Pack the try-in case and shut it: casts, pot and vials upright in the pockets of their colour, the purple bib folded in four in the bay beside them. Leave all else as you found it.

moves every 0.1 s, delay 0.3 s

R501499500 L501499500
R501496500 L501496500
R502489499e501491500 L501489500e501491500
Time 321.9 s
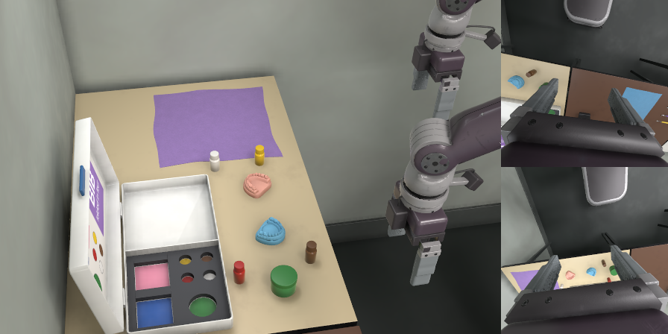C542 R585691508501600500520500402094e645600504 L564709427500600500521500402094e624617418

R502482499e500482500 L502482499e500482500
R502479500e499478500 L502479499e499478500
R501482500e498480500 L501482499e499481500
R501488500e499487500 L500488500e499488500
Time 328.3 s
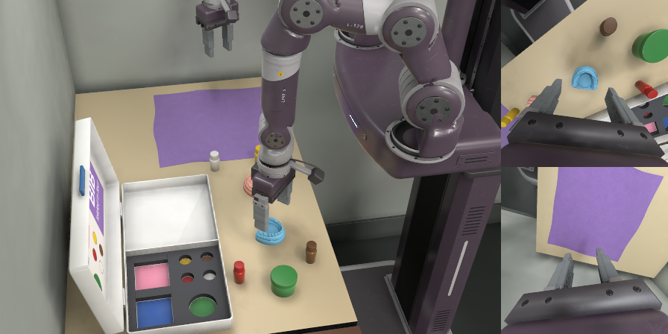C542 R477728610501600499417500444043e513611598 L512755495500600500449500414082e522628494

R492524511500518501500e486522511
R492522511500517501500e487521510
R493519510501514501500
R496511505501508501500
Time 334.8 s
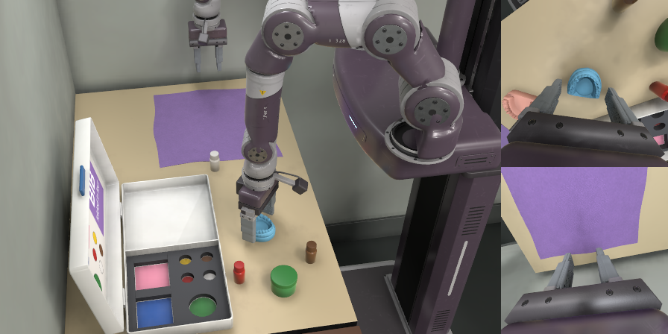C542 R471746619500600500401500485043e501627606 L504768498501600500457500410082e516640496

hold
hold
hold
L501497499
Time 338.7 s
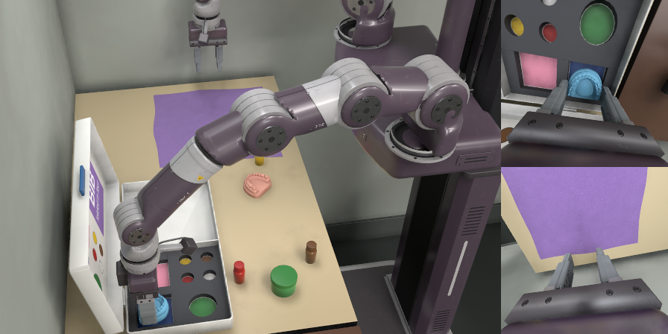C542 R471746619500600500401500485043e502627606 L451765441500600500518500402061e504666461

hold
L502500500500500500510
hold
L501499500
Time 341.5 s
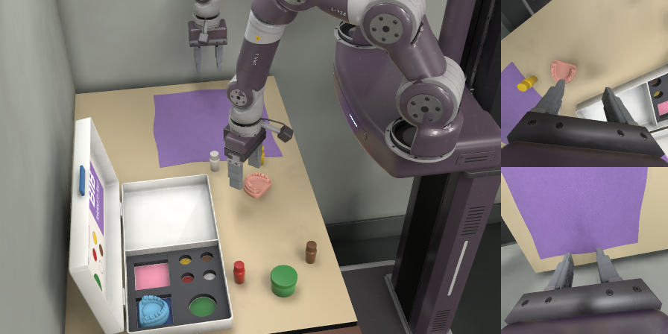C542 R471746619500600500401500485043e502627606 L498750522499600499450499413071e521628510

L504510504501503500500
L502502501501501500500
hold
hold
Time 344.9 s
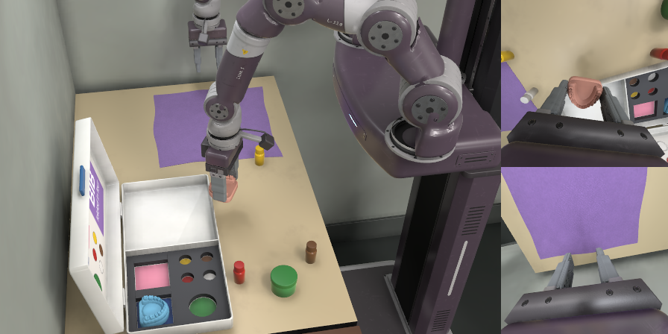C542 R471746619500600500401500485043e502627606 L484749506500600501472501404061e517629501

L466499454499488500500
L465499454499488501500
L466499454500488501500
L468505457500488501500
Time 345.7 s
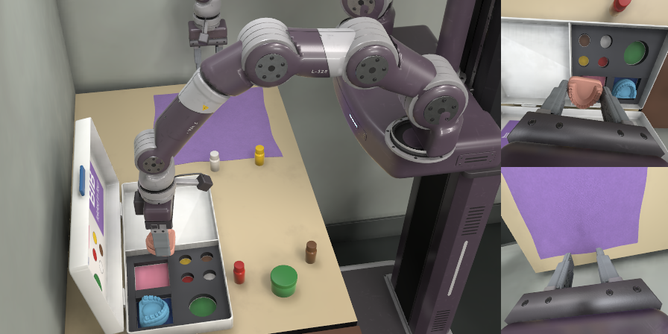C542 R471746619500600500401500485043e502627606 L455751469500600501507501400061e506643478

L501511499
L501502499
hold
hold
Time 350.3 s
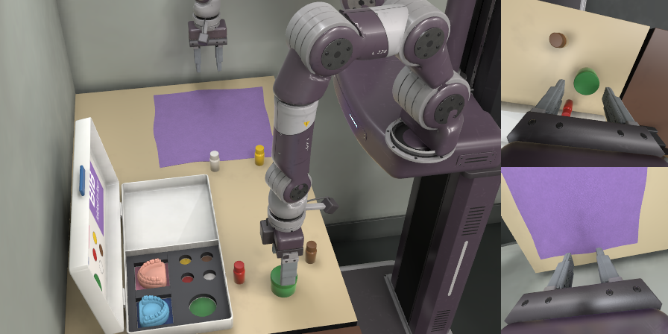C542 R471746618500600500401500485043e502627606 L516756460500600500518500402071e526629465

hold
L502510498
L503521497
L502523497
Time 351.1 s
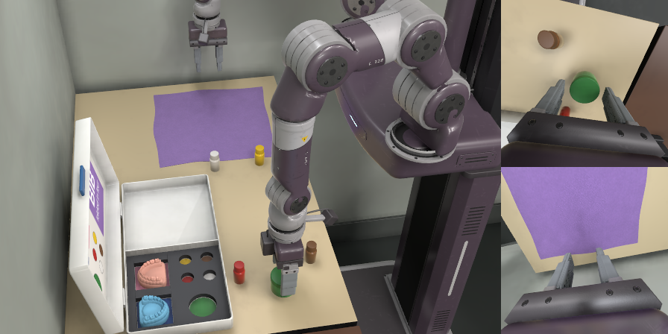C542 R471746619500600500401500485043e502627606 L517764459500600500518500402071e525636463

hold
L501499500500500500478
hold
hold
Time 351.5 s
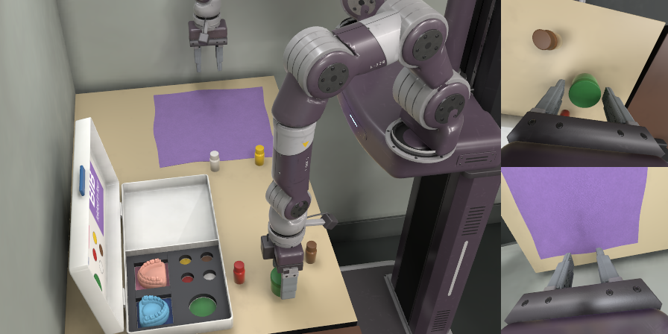C542 R471746619500600500401500485043e502627606 L517766460500600500518500402071e526639463

hold
L501497499
L501485499
L500472500
L497461499
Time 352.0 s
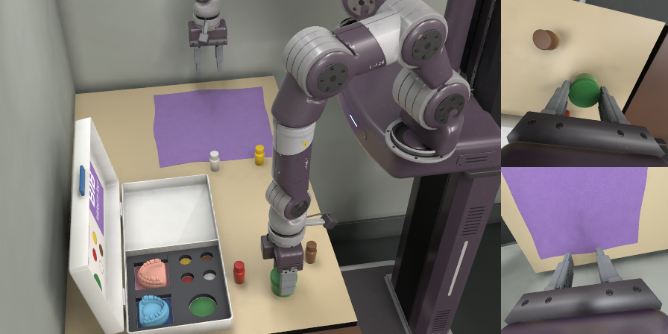C542 R471746619500600500401500485043e502627606 L517765460500600500518500402053e525638463

L490457496
L475468491
L461483486
L453494483
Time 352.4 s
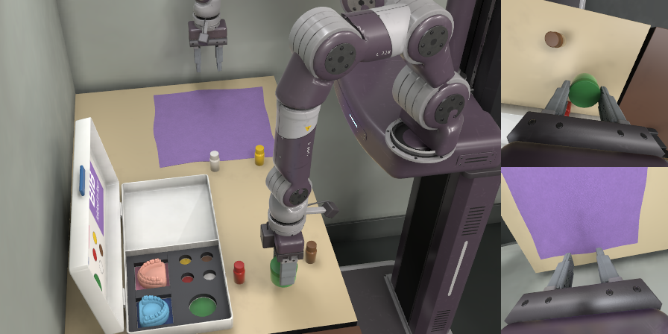C542 R471746619500600500401500485043e502627606 L516755459500600500518500402053e529629465

L452498483
L452499483
L454501484
L461511486
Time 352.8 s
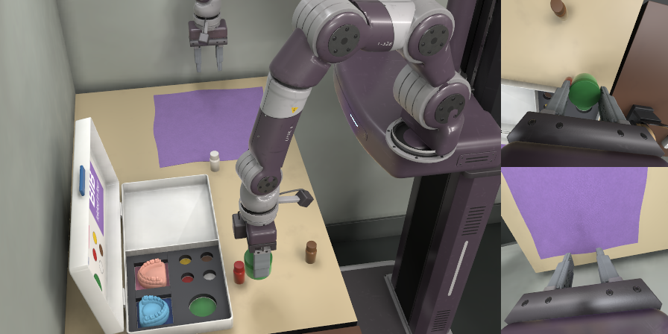C542 R471746619500600500401500485043e502627606 L501746454501600500518500402053e527625465

L469523489
L483528493
L495526497
L501515500
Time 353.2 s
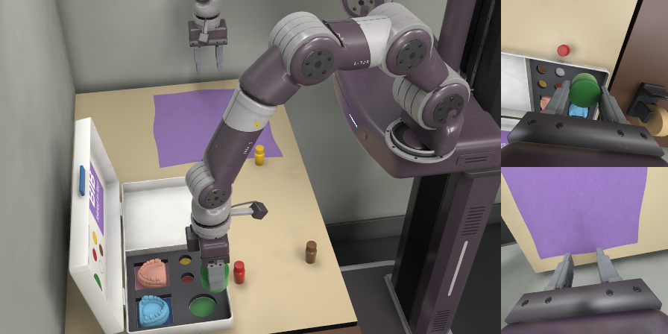C542 R471746619500600500401500485043e502627606 L482748447501600501518500402053e519634463

L502505501
hold
hold
hold
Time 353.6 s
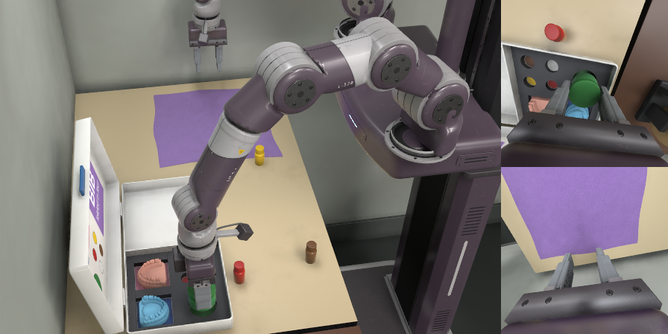C542 R471746618500600500401500485043e502627606 L477759445500600500518500402053e514644461

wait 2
L501502499
L501506499
L501508499
L501508500
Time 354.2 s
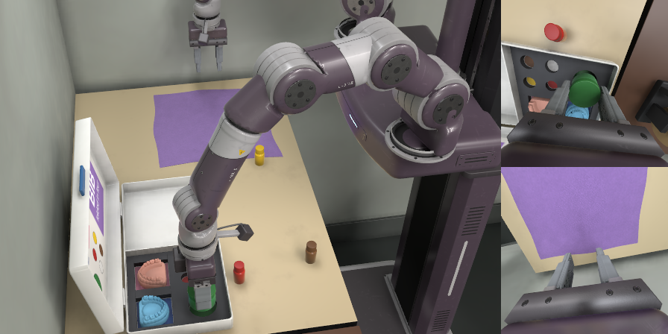C542 R471746619500600500401500485043e502627606 L477759446500600500518500402053e514644461

L501509500
L501508500
hold
L501501500
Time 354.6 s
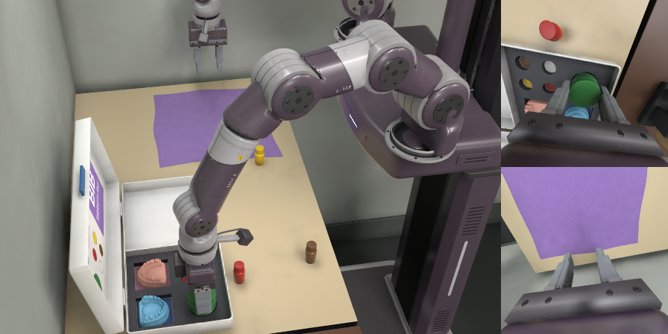C542 R471746619500600500401500485043e502627606 L477762445500600500518500402053e513647460

hold
L501499500
hold
hold
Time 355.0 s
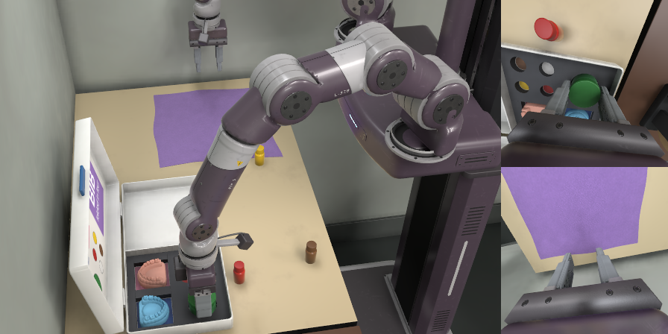C542 R471746619500600500401500485043e502627606 L477765445500600500518500402053e513649460

L501499500500500500511
hold
hold
hold
L501493500
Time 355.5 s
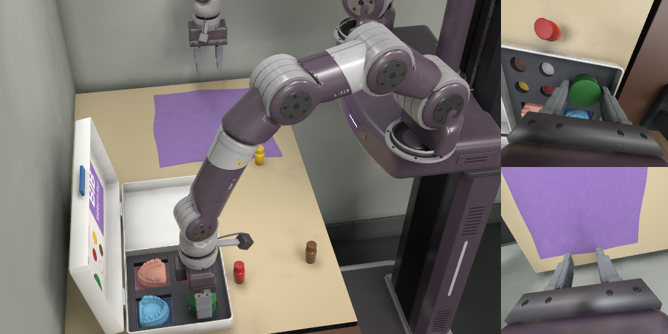C542 R471746619500600500401500485043e502627606 L477765445500600500518500402064e513649460

L501481500
L504470503
L511465510
L518471519
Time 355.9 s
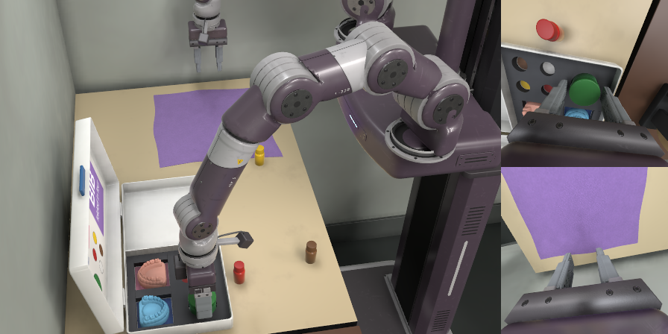C542 R471746619500600500401500485043e502627606 L477763445500600500518500402064e513648460

L526485528500500500500
L531497533
L531502534
L525507527
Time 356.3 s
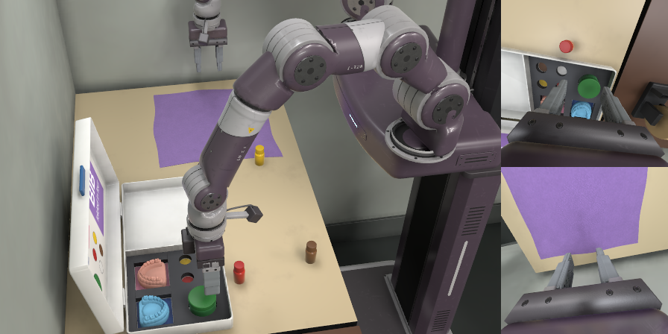C542 R471746619500600500401500485043e502627606 L482750451499600500518500402064e518636464

L516515516
L508515506
L503508501
hold
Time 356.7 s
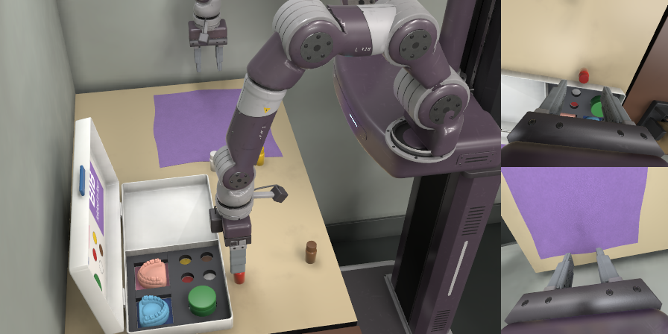C542 R471746619500600500401500485043e502627606 L493752464499600500518500402064e521630471

hold
hold
hold
hold
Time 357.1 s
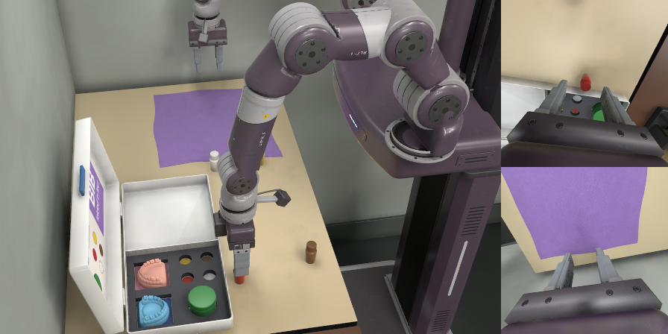C542 R471746619500600500401500485043e502627606 L494756464500600500518500402064e520633472

hold
L501506499500500500476
L501513498
L501515498
L501513499
L501507499
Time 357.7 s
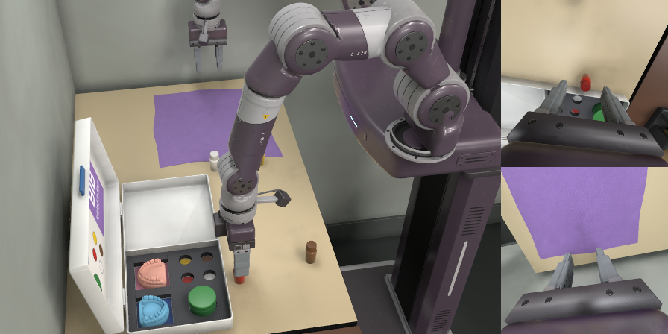C542 R471746619500600500401500485043e502627606 L494757464500600500518500402060e519634471

hold
hold
L501499500
L501499500500500500476
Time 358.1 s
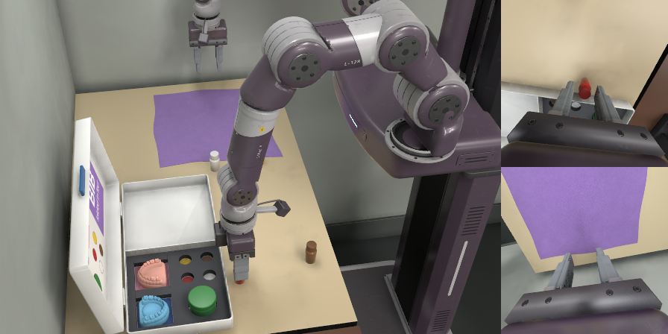C542 R471746619500600500401500485043e502627606 L494762464500600500518500402040e517639470

hold
hold
hold
L501497500
L501487500
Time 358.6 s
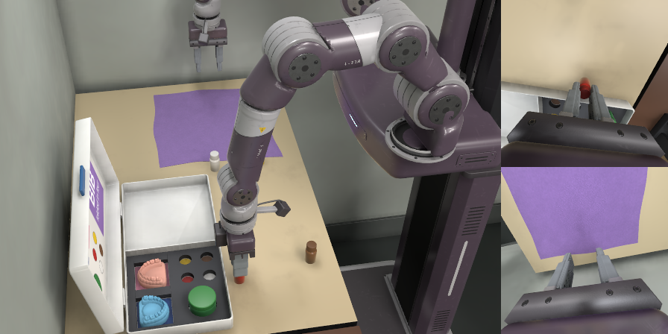C542 R471746619500600500401500485043e502627606 L494762464500600500518500402020e517638470

L500474499
L498463499
L493458500
L479467499
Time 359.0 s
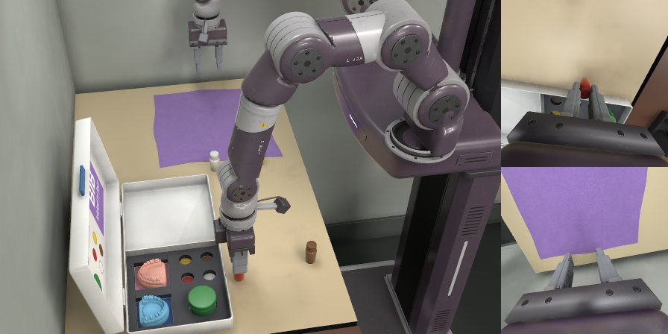C542 R471746619500600500401500485043e502627606 L494758464500600500518500402020e518637471

L465480497
L455491496
L454500497
L463514497
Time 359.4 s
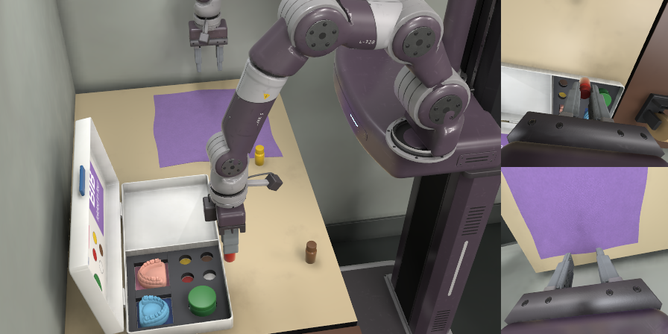C542 R471746619500600500401500485043e502627606 L488744464500600500518500402020e523626473

L474525498
L487528499
L496524500
L501514500
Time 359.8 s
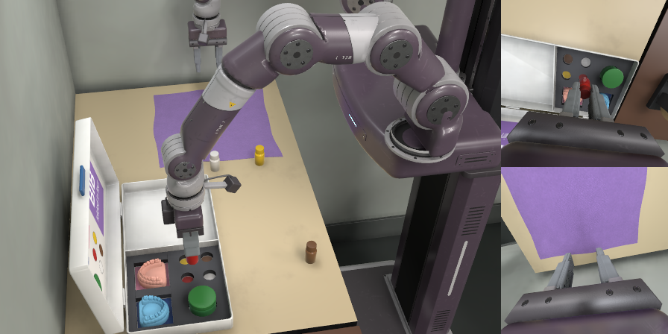C542 R471746619500600500401500485043e502627606 L470747462501600500518500402020e515634473

hold
hold
L501500499
hold
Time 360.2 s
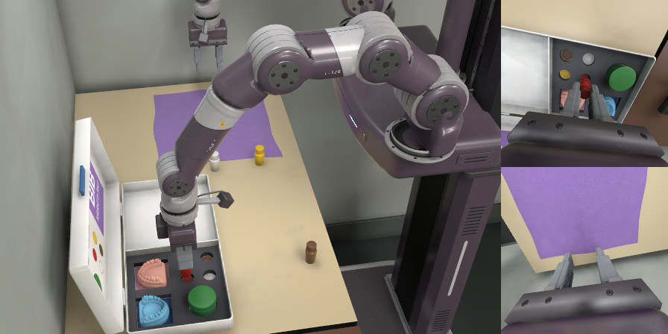C542 R471746619500600500401500485043e502627606 L468755462500600500518500402020e510643472

hold
L501499500
hold
hold
L502502500
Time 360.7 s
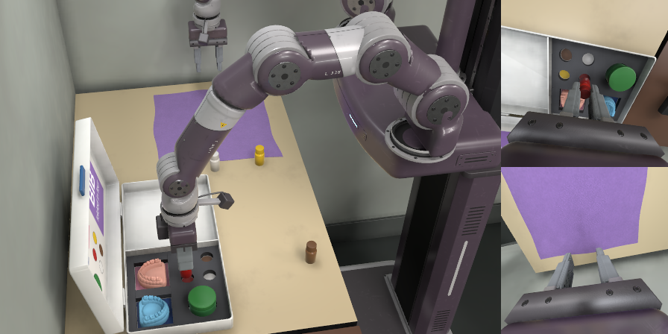C542 R471746619500600500401500485043e502627606 L468755462500600500518500402020e510643472

L502506500
L502508500
L501509500
L501509500
L501508500
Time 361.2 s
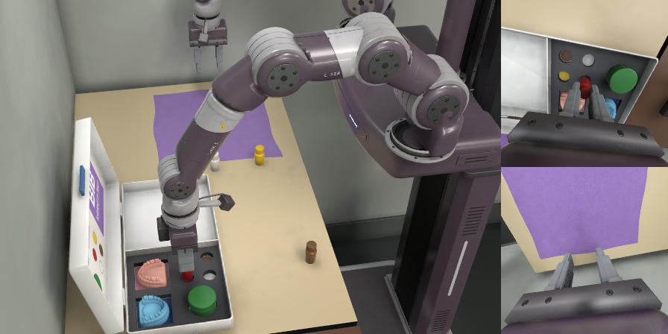C542 R471746619500600500401500485043e502627606 L468757462500600500518500402020e510644472

L501504499
hold
hold
L501499500
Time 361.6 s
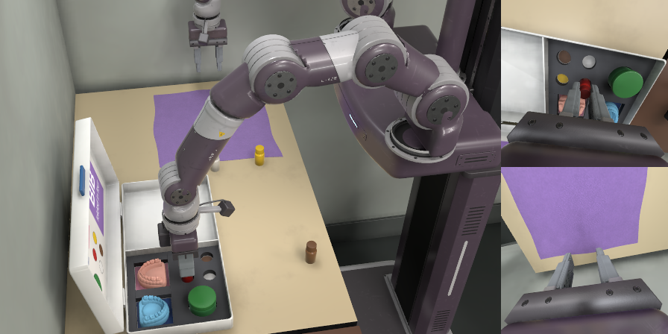C542 R471746619500600500401500485043e502627606 L468761462500600500518500402020e509647472

L501499500500500500510
hold
L501496500
L502483501
L504471506
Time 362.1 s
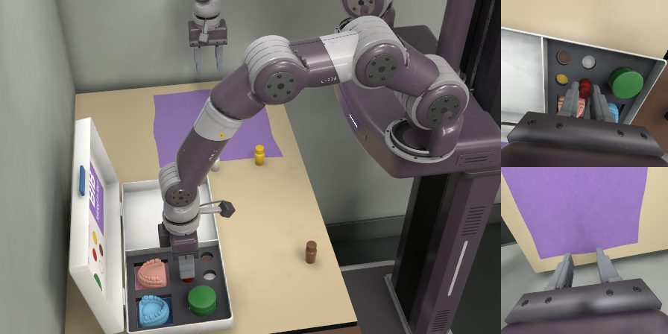C542 R471746619500600500401500485043e502627606 L468761462500600500518500402030e509648472

L510472522
L517481538
L521490548
L522497551
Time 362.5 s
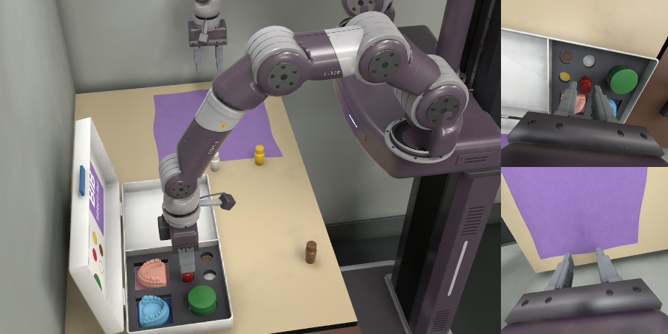C542 R471746619500600500401500485043e502627606 L469755463500600500518500402030e511642473

L523500552
L523500552
L523499552
L523500552
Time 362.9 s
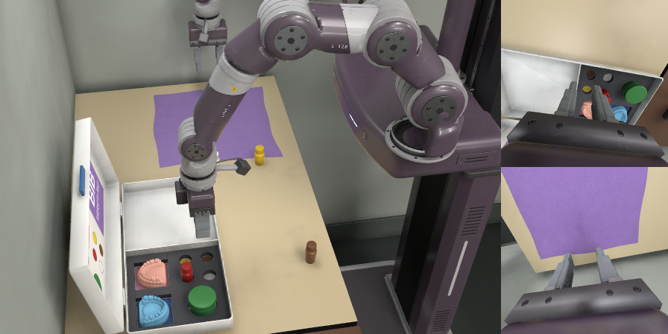C542 R471746619500600500401500485043e502627606 L476750482500600499518499402030e514633484

L523500552
L523500552501500500500
L524500552
L523499552
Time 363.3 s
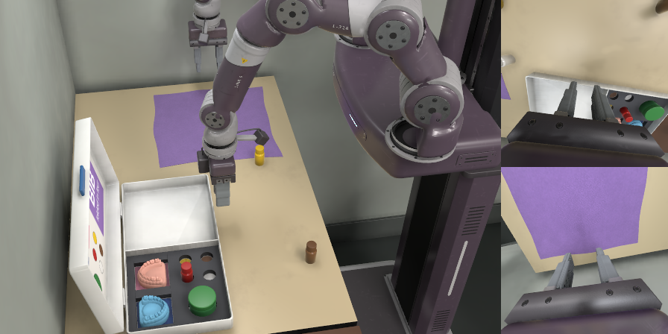C542 R471746619500600500401500485043e502627606 L485750504500600499518499402030e518630499

L523499552
L523500552
L523500552
L522502549
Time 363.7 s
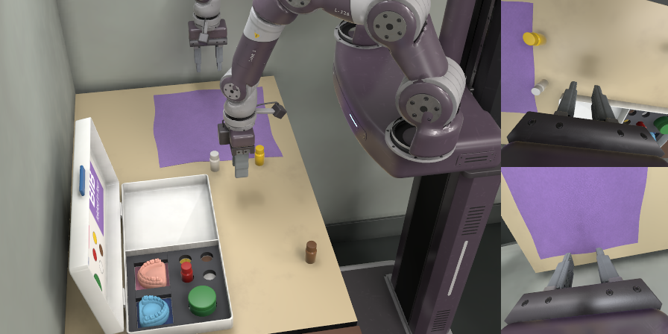C542 R471746619500600500401500485043e502627606 L495750526500600499518499402030e524630514

L517510536
L510517521
L504514509
hold
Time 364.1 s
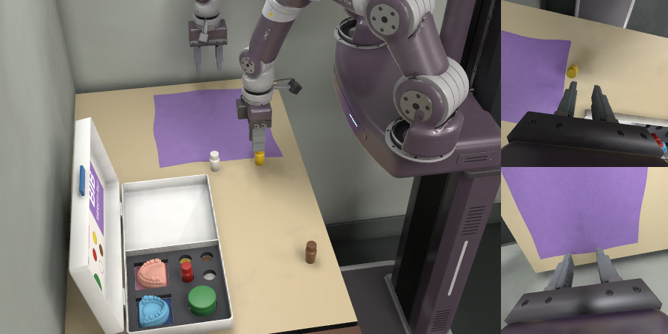C542 R471746619500600500401500485043e502627606 L504750548500600499518499402030e530631527

hold
hold
hold
hold
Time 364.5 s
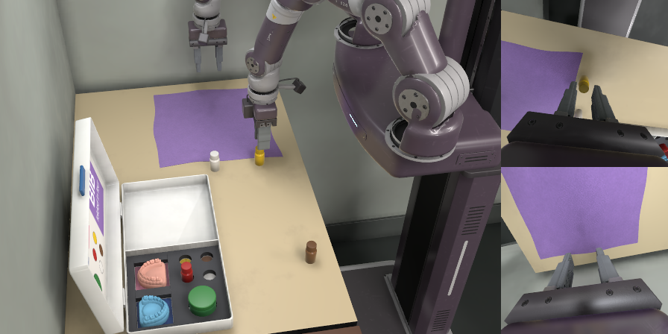C542 R471746619500600500401500485043e502627606 L506756554500600500518500402030e530636532

hold
L499506499500500500510
L497513499
L497515499
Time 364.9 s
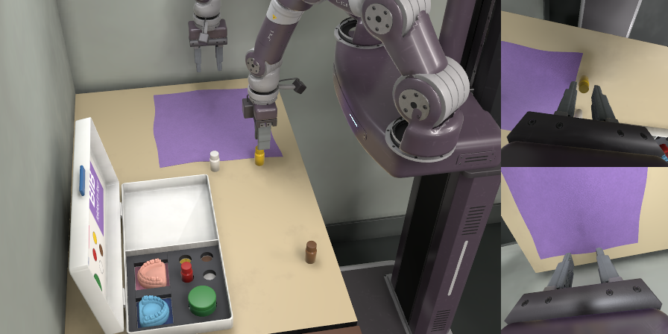C542 R471746619500600500401500485043e502627606 L506755554500600500518500402030e530636532

L499513500
L501508500
hold
hold
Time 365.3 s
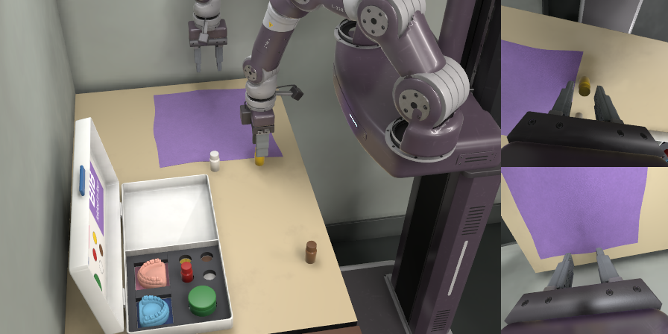C542 R471746619500600500401500485043e502627606 L505761554500600500518500402040e528640533

hold
L501499499500500500476
hold
hold
hold
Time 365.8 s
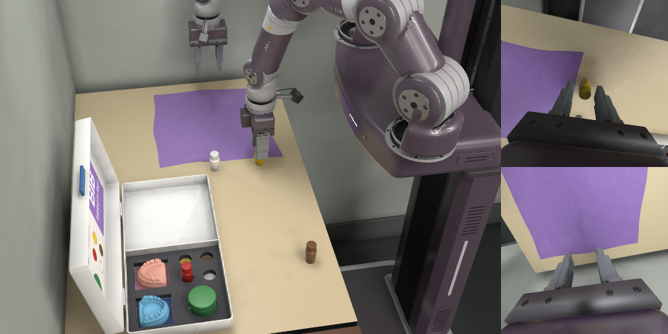C542 R471746619500600500401500485043e502627606 L505762554500600500518500402040e528642533

L501497499
L501484499
L501470498
L498459494
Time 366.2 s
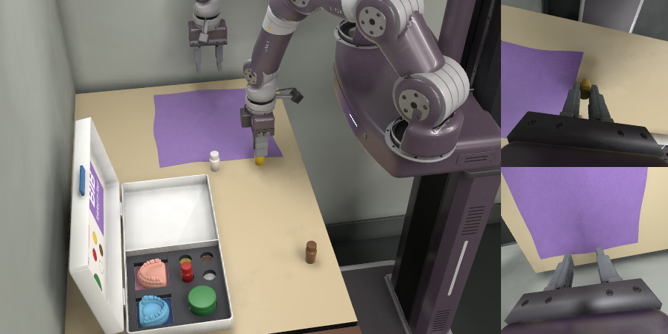C542 R471746619500600500401500485043e502627606 L505762554500600500518500402020e528642533

L495456487500500500500
L488468473
L482485459
L478495452
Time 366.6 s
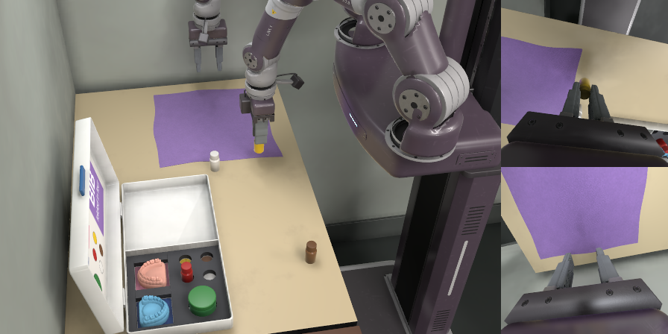C542 R471746619500600500401500485043e502627606 L504749552500600500518500402020e531633530

L477498451
L477499451
L478500451
L478500451
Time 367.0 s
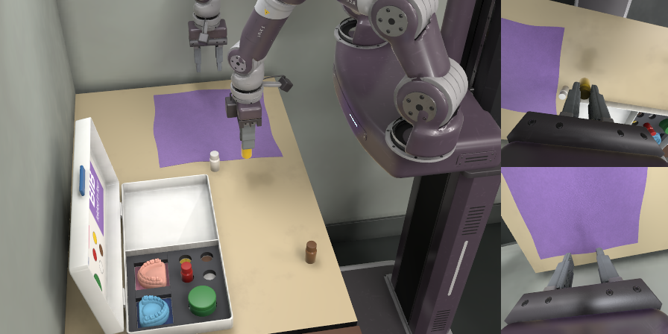C542 R471746619500600500401500485043e502627606 L496743536500600501518501402020e528625519

L478500451
L477499451
L477499451
L477499451
